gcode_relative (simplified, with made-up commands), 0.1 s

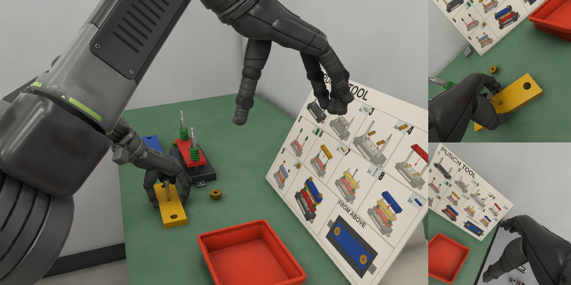R 614 -249 327, 0 0 -100, 100 0 0, 96, tips 15 -12 123, 21 106 124, 4 106 125, -13 107 122, -28 104 102. L 484 103 15, 0 0 -100, -100 0 0, 44, tips 15 -18 124, 23 -77 125, 6 -77 125, -10 -43 56, -22 -41 51. Base. Camera 423 -657 483, 21 89 -40, 96 -26 -7

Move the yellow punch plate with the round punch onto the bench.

T2 G91 G1 X0.0 Y0.0 Z0.0 A0.0 B0.0 C0.0 S43.2
T2 M100 (thumb) -0.5 7.3 1.0
T2 M100 (index) 0.0 -4.2 0.6
T2 M100 (middle) 0.0 -4.2 0.7
T2 M100 (ring) 0.1 1.2 0.4
